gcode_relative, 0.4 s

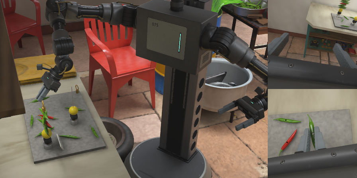R 613 -390 76, 58 -27 -77, -41 -91 1, 11. L 396 459 197, 80 -52 -30, -55 -83 -5, 110. Camera 1588 829 1040, -70 -49 -52, -58 81 2

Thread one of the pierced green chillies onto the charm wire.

T1 G91 G1 X-9.8 Y36.0 Z40.9 A0.1 B-0.3 C16.2 S8.4
T2 G91 G1 X0.1 Y0.0 Z0.0
